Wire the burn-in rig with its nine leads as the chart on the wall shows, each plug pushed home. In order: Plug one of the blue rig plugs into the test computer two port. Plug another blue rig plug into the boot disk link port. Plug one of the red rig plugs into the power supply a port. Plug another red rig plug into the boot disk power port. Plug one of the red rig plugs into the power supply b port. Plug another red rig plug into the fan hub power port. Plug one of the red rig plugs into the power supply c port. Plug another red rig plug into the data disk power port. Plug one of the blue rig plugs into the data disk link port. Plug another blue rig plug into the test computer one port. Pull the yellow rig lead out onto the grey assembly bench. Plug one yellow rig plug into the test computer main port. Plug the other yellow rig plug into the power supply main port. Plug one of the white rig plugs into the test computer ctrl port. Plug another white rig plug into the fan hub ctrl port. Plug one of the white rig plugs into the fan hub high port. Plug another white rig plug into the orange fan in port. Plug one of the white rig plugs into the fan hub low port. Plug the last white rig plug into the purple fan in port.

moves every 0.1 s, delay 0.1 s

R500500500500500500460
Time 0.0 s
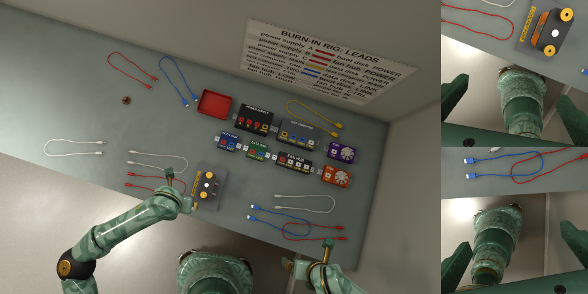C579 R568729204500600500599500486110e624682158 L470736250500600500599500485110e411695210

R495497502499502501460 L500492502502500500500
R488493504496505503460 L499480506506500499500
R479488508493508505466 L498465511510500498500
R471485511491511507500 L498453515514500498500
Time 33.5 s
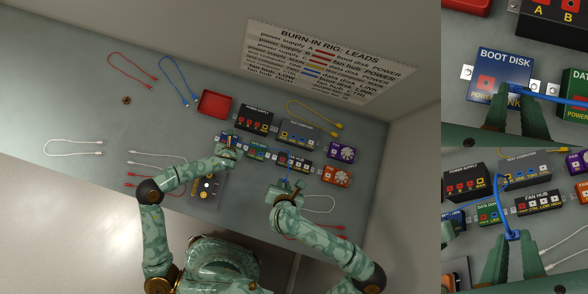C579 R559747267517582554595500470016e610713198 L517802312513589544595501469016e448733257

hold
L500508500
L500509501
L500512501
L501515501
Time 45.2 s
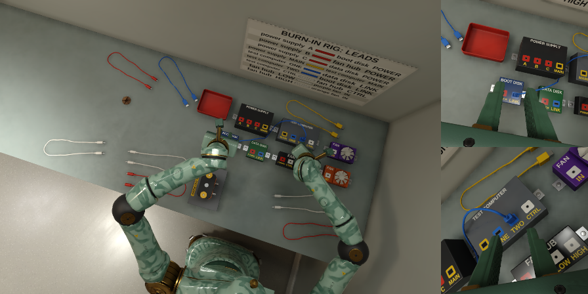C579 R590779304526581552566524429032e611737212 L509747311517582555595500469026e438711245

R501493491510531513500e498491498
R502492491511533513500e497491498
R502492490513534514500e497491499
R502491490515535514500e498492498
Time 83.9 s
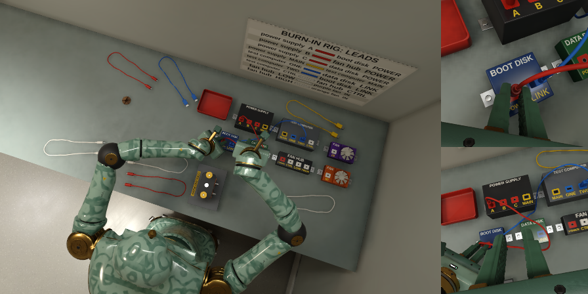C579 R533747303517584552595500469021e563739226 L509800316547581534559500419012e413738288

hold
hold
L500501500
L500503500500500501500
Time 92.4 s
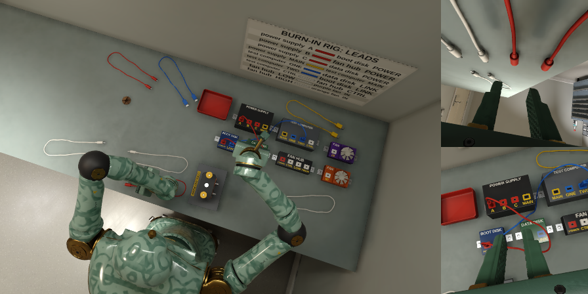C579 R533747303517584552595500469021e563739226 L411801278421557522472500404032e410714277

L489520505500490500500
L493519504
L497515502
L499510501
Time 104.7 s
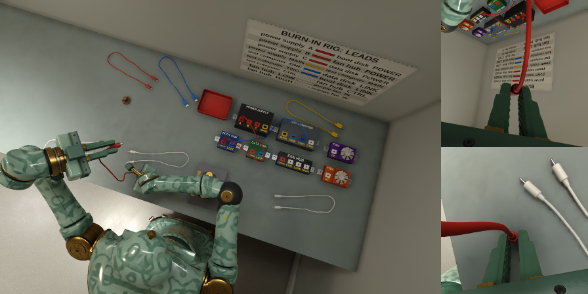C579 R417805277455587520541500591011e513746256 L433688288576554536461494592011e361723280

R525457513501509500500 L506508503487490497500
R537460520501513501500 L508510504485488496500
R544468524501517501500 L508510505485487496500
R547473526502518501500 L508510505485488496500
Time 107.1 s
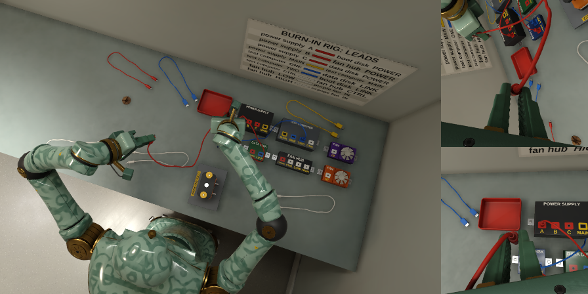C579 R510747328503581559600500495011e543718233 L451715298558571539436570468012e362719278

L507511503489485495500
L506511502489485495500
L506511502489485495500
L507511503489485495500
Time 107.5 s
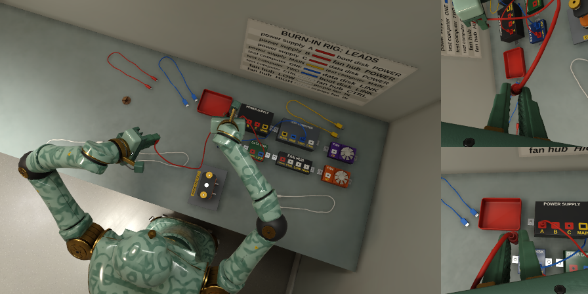C579 R510747328503581559600500495011e543718233 L454720300555574539451567444012e363718278

L507511502489485494500
L507511502490484494500
L506511502490484495500
L507511502490484495500
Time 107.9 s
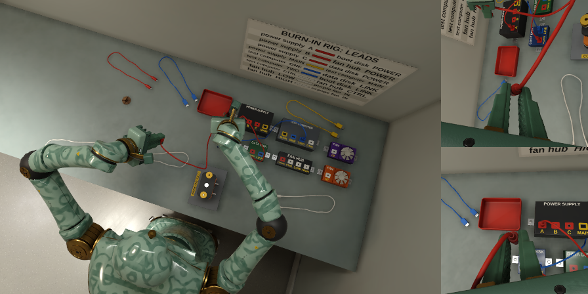C579 R510747328503581559600500495011e543718233 L457725301552575540471560425012e365717278

L507511502490484494500
L507511502490485494500
L506511502490485495500
L506511502491484495500
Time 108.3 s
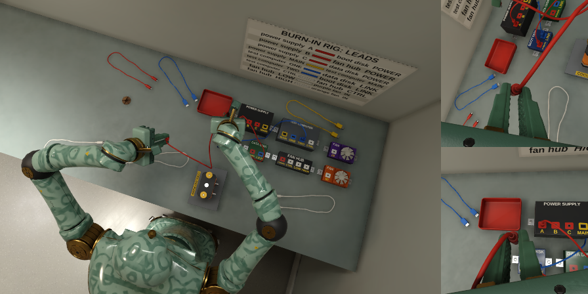C579 R510747328503581559600500495011e543718233 L460730303549577540494549413012e367716278

L506511501491484494500
L507511501491484494500
L507512501491484494500
L507512502491483494500
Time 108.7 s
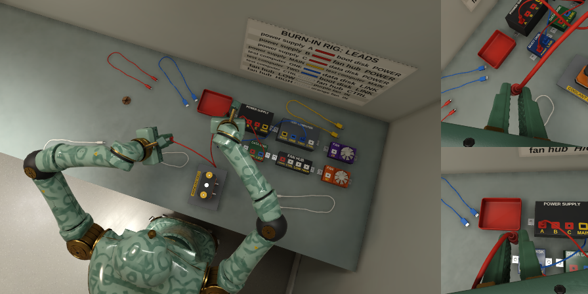C579 R510747328503581559600500495011e543718233 L463735304546579541518536409012e369714277

L506511501491483494500
L506511501491484494500
L506511501492484494500
L506511501492484494500
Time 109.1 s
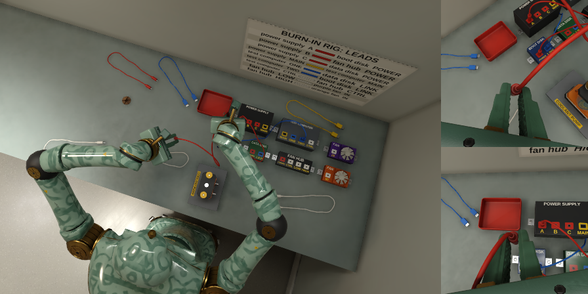C579 R510747328503581559600500495011e543718233 L466740305543580541545520413012e373713277

L506511501492483494500
L507511501492483494500
L507511501493484494500
L505509500494487495500
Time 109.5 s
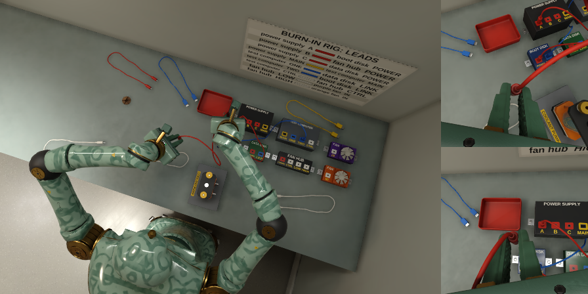C579 R510747328503581559600500495011e543718233 L469745305540581542564508423012e375711277

L503507500495490496500
L502503500497494497500
hold
hold
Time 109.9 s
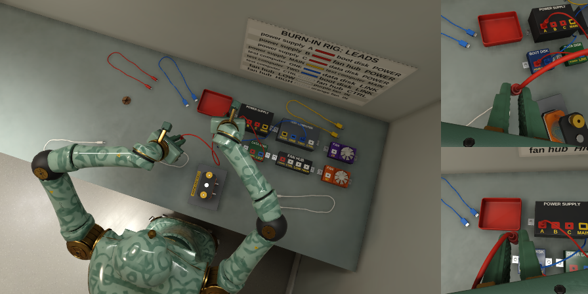C579 R510747328503581559600500495011e543718233 L470747306539582542573499432012e377711277

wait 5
B500497495
B500488482
R501499499 B500476464
B499466449
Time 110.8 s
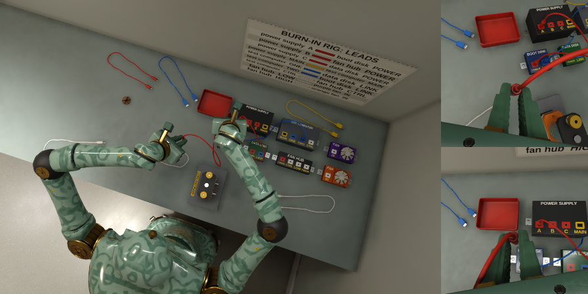C579 R514747326505581558600500493011e546718230 L474747305541582541572499430012e381711277

B499460439
L500499498 B499458437
B499462443
B499471455
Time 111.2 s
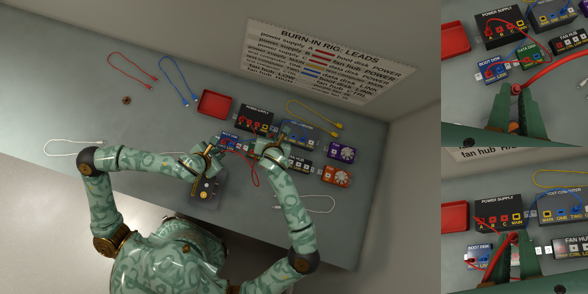C579 R554747306513581557597500477011e569718206 L511747291546582534560500420012e414711279

B500483473
hold
R496499502499500499500
L498500501500500500500
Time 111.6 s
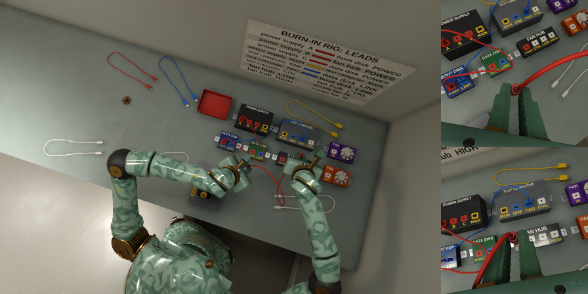C579 R574747292518581556595501468011e580718192 L529747281549582530552500415012e431710278

hold
hold
hold
L498499500
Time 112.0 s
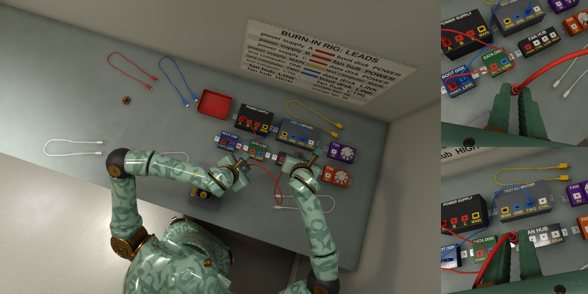C579 R573747292518581556595500469011e579718192 L529747281549582530552500415012e431710278

hold
hold
hold
hold
R499511499
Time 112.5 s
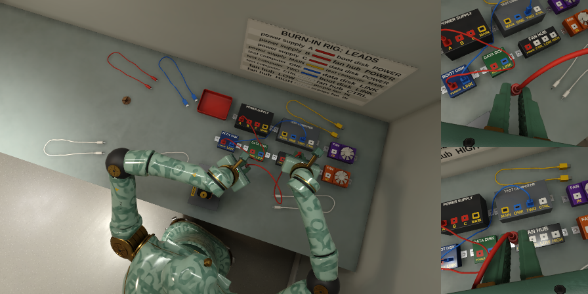C579 R573747292518581555595500469011e579718192 L528747282549582530552500415012e431710278

R499524500
R499538500
R498546500
R497551500
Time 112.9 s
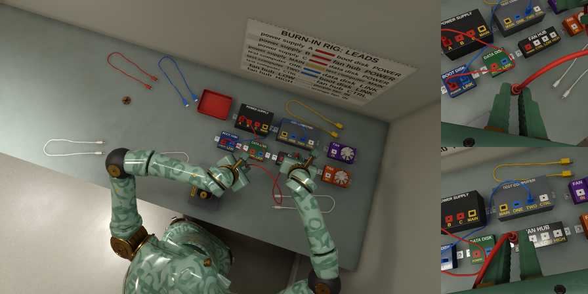C579 R572756293519581556595500469011e582721192 L528747282549582530552500415012e431710278

R497551500
R497551500e507518504
R498550500500499500500e506519504
R499542499e505517504
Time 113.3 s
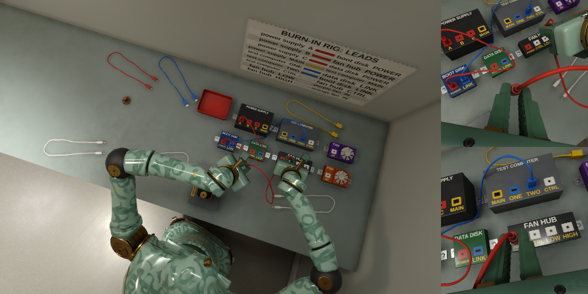C579 R571778293518581556595500469011e586730194 L528747282549582530552500415012e431710278

R499531499
R499515499
R499506499
hold
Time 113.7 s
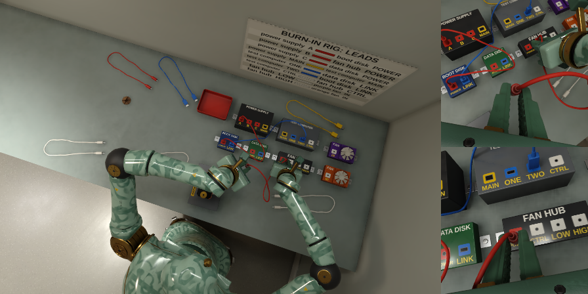C579 R571791293518581556595500470011e587735195 L528747282549582530552500415012e431710278

hold
hold
R501506506
R502515511
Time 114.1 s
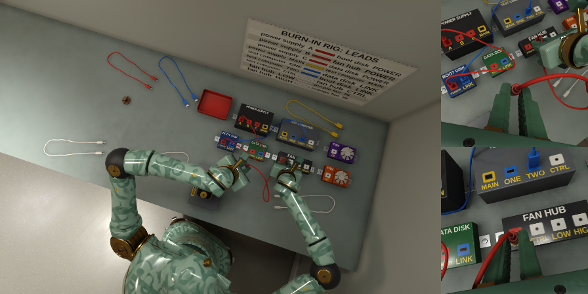C579 R571792293518581556595500469011e587735195 L528747282549582530552500415012e431710278

R502519510499500500500
R501515505
R500507501
hold
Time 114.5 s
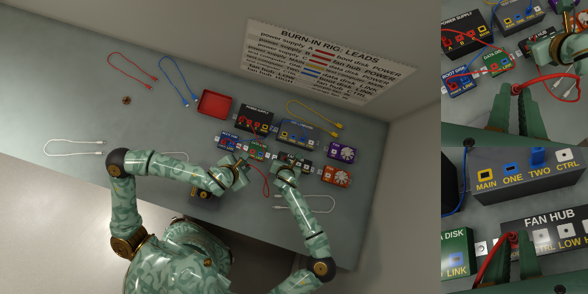C579 R572798297518582555595500470011e586740199 L528747282549582530552500415012e431710278

hold
R500500500
hold
hold
R499502499
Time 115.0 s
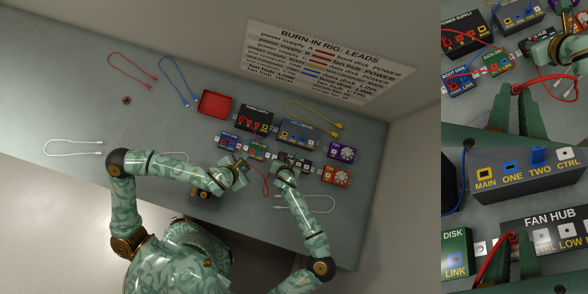C579 R572799297518582555595500470011e586740199 L528747282549582530552500415012e431710278

R499504499
R500506500
R500506500
R500508499
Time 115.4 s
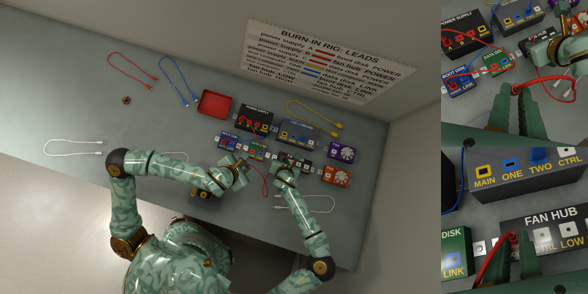C579 R572800297518582555595500469011e586741199 L528747282549582530552500415012e431710278

R500509499
R500508499
hold
hold
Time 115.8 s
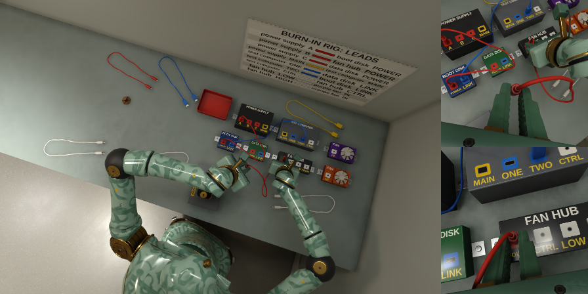C579 R572801297518581556595500470011e586742199 L528747281549582530552500415012e431710278

R500508500
R501509501
R501513501
R501516501
R501516501
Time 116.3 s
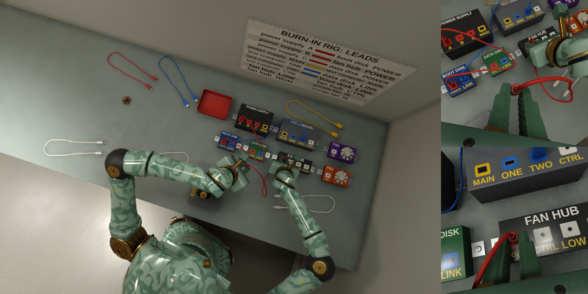C579 R572802297518581556595500470011e586742199 L528747281549582530552500415012e431710278

hold
hold
hold
R501514501
R501515501
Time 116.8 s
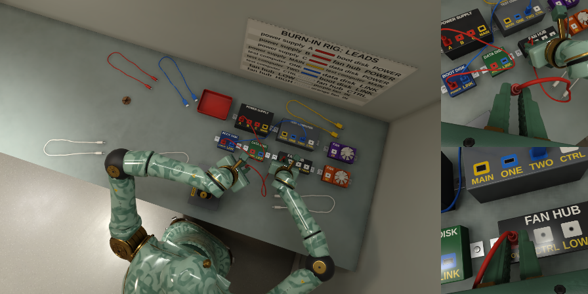C579 R572803297518580557595500469011e586743199 L528747281549582530552500415012e431710278

hold
hold
R500508500
R500501499498500501510
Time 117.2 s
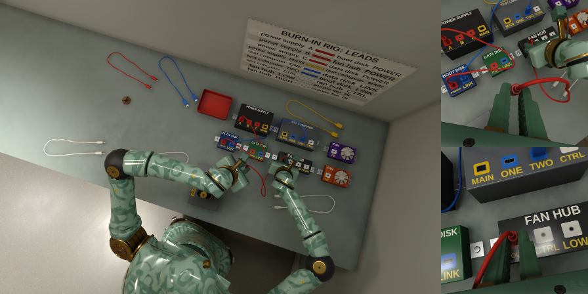C579 R572803297518580557595500469011e586743199 L528747281549582530552500415012e431710278

R499499499
hold
hold
hold
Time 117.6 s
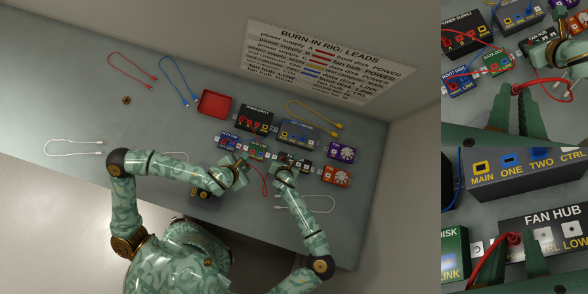C579 R572803297518581556595500469021e586743199 L528747282549582530552500415012e431710278

hold
hold
R498489493 L497504509500495500500
R496477487e503483490 L496509521500491500500
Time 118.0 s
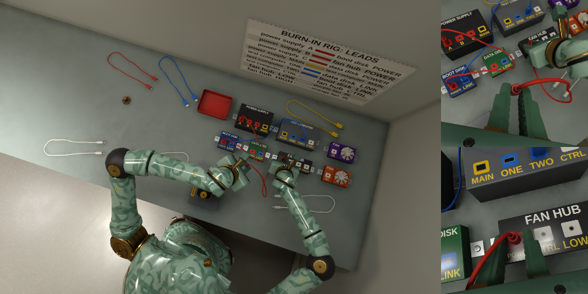C579 R572803297518581555595500469021e586743199 L528747282549582530553500415012e431710278

R495463482e503473484 L499515533500486500500
R495455481499499500500 L504521540500484500500
R500448484499497500500 L507524544500482501500
R505447488499495500500 L507524545500482501500
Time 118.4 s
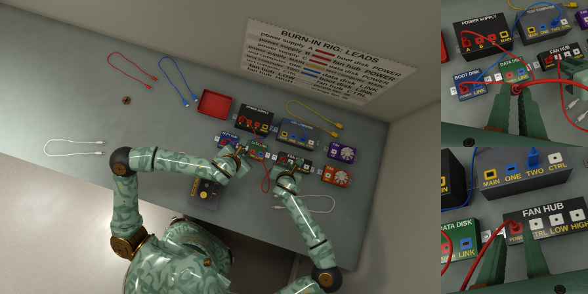C579 R570787290517581556596500470021e588733193 L528754296541582539569500427012e433712280

R507446491499493501500 L506524545500482500500
R507446491499491501500 L506525544500482500500
R505445490500490500500 L506525544500482500500
R504447488500489500500 L507525543500482500500
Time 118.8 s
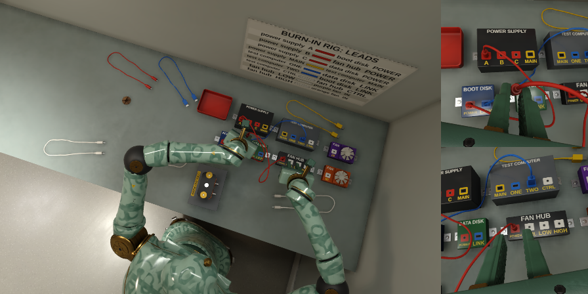C579 R573765286511582556598500481021e589726186 L531765315529583547585500447012e442717282

R502456489500490500500 L506528540501483500500
R500467491500492500500 L505532535501486500500
R500482495 L503532522501491500500
L501528510
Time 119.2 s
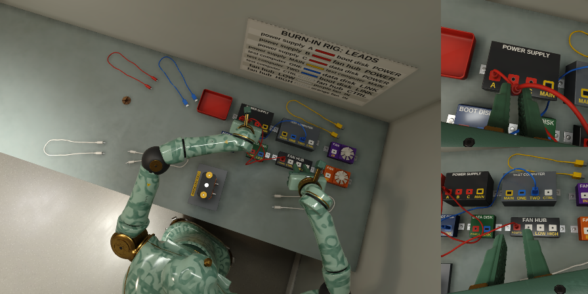C579 R574748282504582557600500494021e589722182 L533777331518584552595500468012e453726283

R499499499500500500500 L500516502500499500500
hold
hold
hold
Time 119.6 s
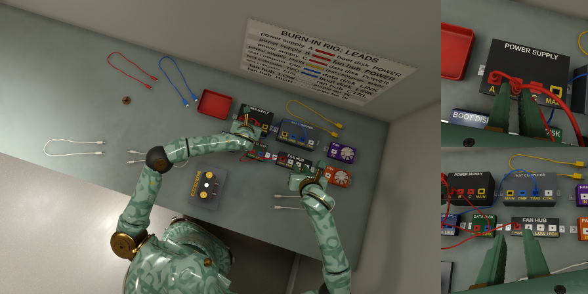C579 R574747281504582557600500494021e589722181 L534783332517583553595500469012e455730284

hold
L504508506e507505499
Re499498499 L508516512499500499500
R500500500 L508520511
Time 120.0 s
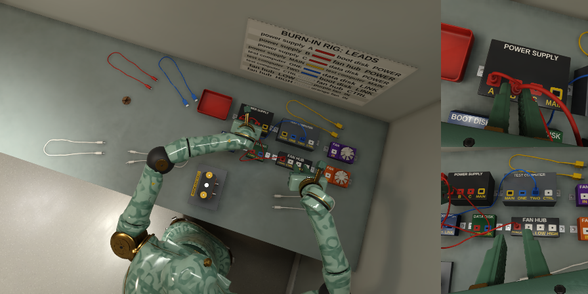C579 R573747281504582557600500494021e589722181 L535785334517584552595500469012e456730284

L504516506
L501509501
L500503500
hold
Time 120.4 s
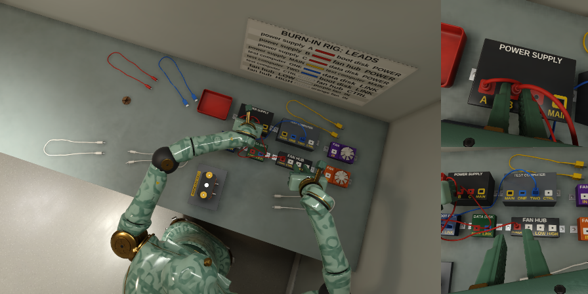C579 R574747281504582557600500494021e588722181 L536790336517584552595499469012e459735284

hold
hold
L499501499
L499502499
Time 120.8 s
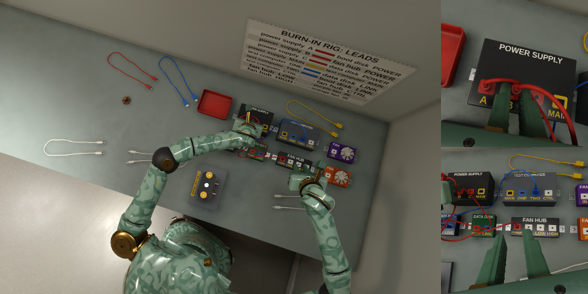C579 R574748282504582557600500494021e588722181 L536791336517584552595499469012e459736284

L499504499
L500505499
L500507499
L500509499
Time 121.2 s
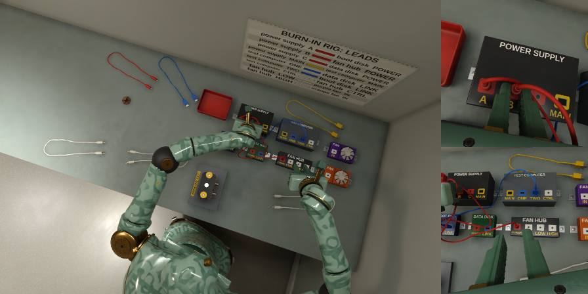C579 R574747281504582557600500494021e588722181 L536792336517584552595499469012e459736284

hold
L500507499
hold
hold
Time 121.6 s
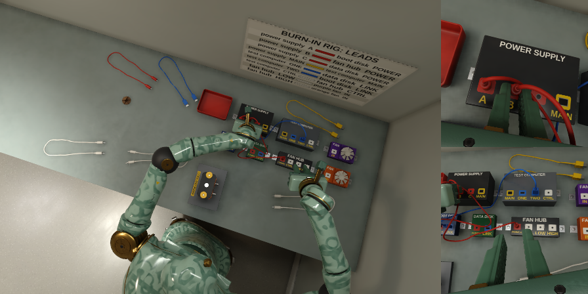C579 R573747281504582557600500494021e588722181 L536793336518583553595499469012e459736285

hold
L500508500
L500509501
L500513501
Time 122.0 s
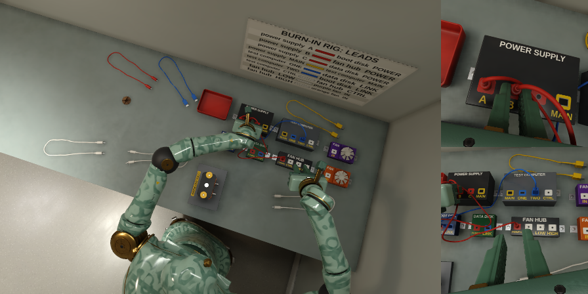C579 R573747281504582557600500494021e588722181 L536793336518583553595499469012e459737285

L500516501
L500516501
hold
hold
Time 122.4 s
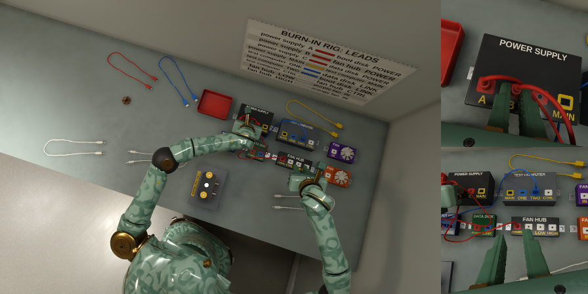C579 R573747281504582557600500494021e588722181 L536794336518583553595499469012e459737285

hold
L500514501
L500516501
hold
hold
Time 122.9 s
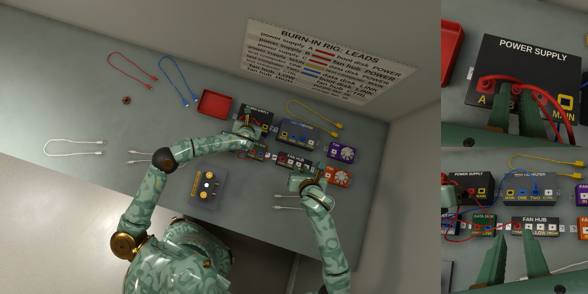C579 R573747281504582558600500494021e588722181 L536794336518582554595499469012e459737285

L500508500
L500501499497500501510
L500500499
L499497499
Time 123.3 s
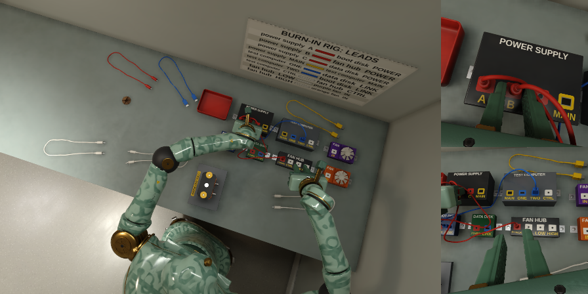C579 R574748282504582557600500494021e588722181 L537795336517583552595499470022e459737285

hold
hold
hold
hold
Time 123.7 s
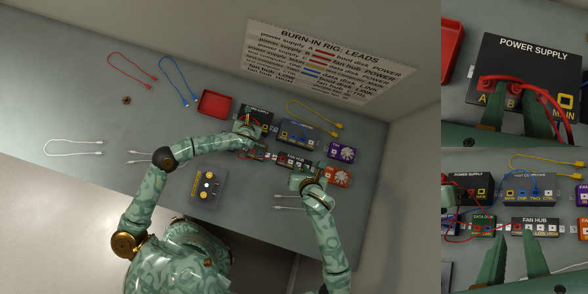C579 R574747281504582557600500494021e588721181 L536794336517584552595499469022e459737285

hold
L497484491
L494469484500500500520e491475495
L493459480
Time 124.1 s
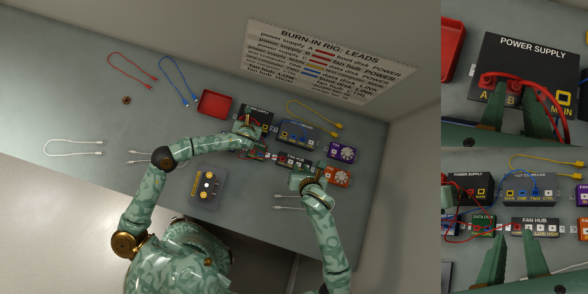C579 R574748282504582557600500494021e588722181 L536791334517584552595499469022e458736285

L493462481
L496478488
L499492496
hold
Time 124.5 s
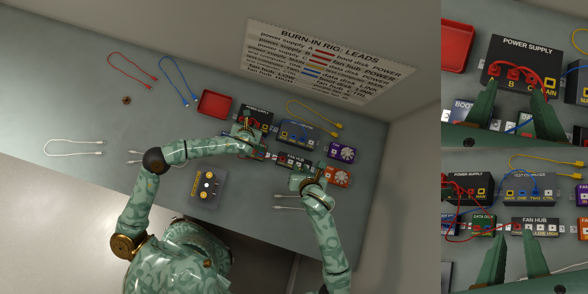C579 R574748281504582557600500494021e588721181 L534778328518584552595499469042e454726282

hold
hold
hold
hold
L499499500500499499500
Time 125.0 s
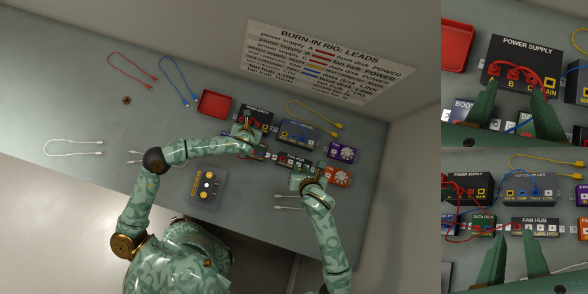C579 R574748282504582557600500494021e588721181 L534778328517584552595499469042e454726282

L498498501497496497500
L497495503492490491500e493508507
L494492506485483485500e487514512
L489489511479477480500e481518514
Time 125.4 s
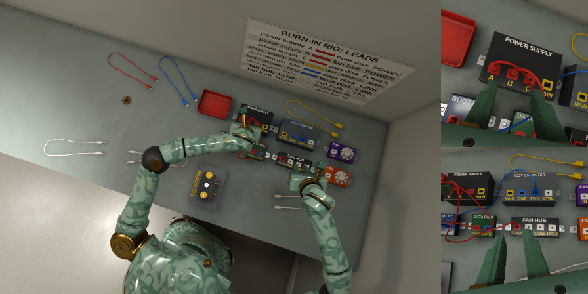C579 R574748281504582557600500494021e588721181 L533777328520586547597489479042e453727283

L482485517473471476500e477520516
L473484523468466473500e469524517
L463481529465462472500e464527516
L453481533462461472500e462528514
